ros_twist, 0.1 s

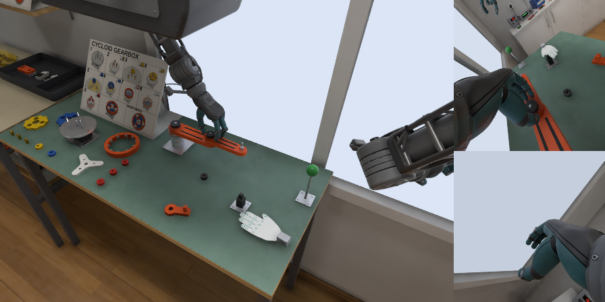R 253 -520 1102, 47 -32 -82, 68 -46 57, 55, tips 15 12 124, 24 82 125, 6 81 125, -10 41 66. L 282 87 922, 0 0 -100, 2 100 0, 41, tips 16 -19 124, 24 -74 126, 6 -74 125, -10 -40 63. Base. Camera -370 -406 1555, 63 41 -66, 55 -84 0

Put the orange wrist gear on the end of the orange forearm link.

right_twist: {linear: {x: 0.000, y: 0.000, z: 0.000}, angular: {x: 0.00, y: 0.00, z: 0.00}}
right_gripper: {position: 0.054}
right_thumb: {thumb_x: 0.000, thumb_y: 0.000, thumb_z: 0.000}
right_index: {index_x: 0.000, index_y: 0.000, index_z: 0.000}
right_middle: {middle_x: 0.000, middle_y: 0.000, middle_z: 0.000}
right_ring: {ring_x: 0.000, ring_y: 0.000, ring_z: 0.000}
left_twist: {linear: {x: -0.047, y: -0.007, z: 0.085}, angular: {x: -0.23, y: 0.12, z: 0.30}}
left_gripper: {position: 0.047}
left_thumb: {thumb_x: -0.004, thumb_y: 0.043, thumb_z: 0.001}
left_index: {index_x: 0.000, index_y: -0.045, index_z: -0.005}
left_middle: {middle_x: 0.000, middle_y: -0.045, middle_z: 0.000}
left_ring: {ring_x: 0.000, ring_y: 0.000, ring_z: 0.000}
cmd_vel: {linear: {x: 0.000, y: 0.000}, angular: {z: 0.00}}
